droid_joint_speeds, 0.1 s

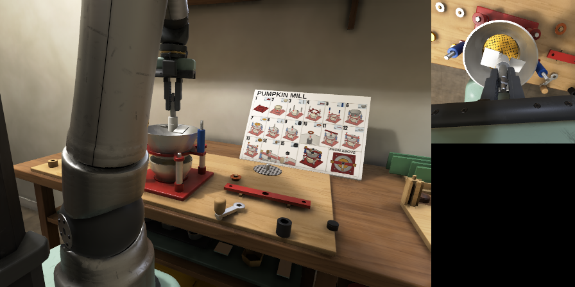R joints -72 -15 -47 110 -11 81 9, 364 85 1038, -1 0 -100, 33 -94 0, 14. Torso joints 358. Base. Camera -199 -274 1117, 89 37 -26, 39 -92 5

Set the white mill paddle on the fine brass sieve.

[-0.03, 0.00, -0.03, 0.21, 0.00, -0.21, -0.09, 1.00, 0.001, 0.000, 0.000, 0.00]
